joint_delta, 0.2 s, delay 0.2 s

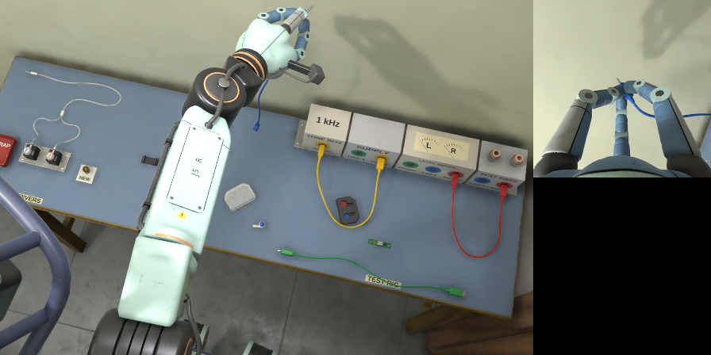R joints -9 -8 104 -73 21 -81, 581 0 506, 91 -20 -36, -25 42 -87, 2, tips 0 -3 144, 12 4 146, -10 4 145. Torso joints 234. Base. Camera 35 -135 1323, 31 11 -94, 34 -94 1

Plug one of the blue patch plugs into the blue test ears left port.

R636517491461410456522t500517488i466487473m531487476 B500500500
